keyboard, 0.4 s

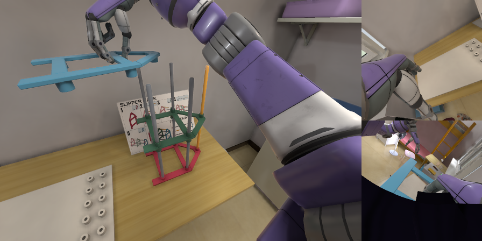R -165 75 364, -3 100 -3, -80 -4 -60, 19, tips 15 29 124, 24 63 125, 6 63 125, -11 43 56. L -506 226 -152, 0 100 0, 56 0 -83, 96, tips 15 12 123, 21 -106 124, 4 -106 125, -13 -107 122. Base. Head -34 38. Camera 592, 0 62 79, 100 0 0

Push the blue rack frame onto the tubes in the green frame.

R> x15 B 14 -29 -10.8
